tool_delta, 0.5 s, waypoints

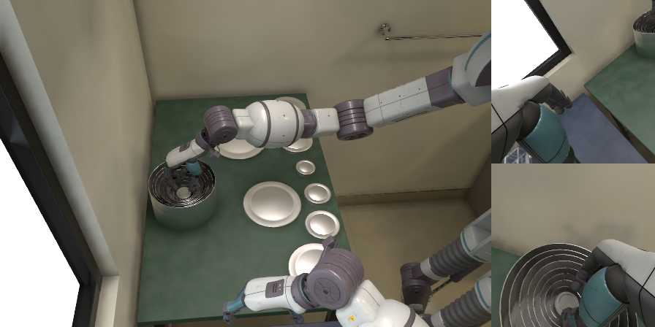R -190 1049 900, -2 99 -16, -100 -1 10, 17, tips 21 32 153, 23 84 155, 9 54 93. L 46 928 428, -1 100 1, 100 1 -10, 119, tips 21 14 152, 30 -130 154, 5 -130 155. Base. Camera 1141, 0 72 69, 100 0 0

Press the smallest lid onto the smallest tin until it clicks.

R500500498500500500494t500505500i500494500m500500500 L500500500t500500500i500500500m500500500 B500500500
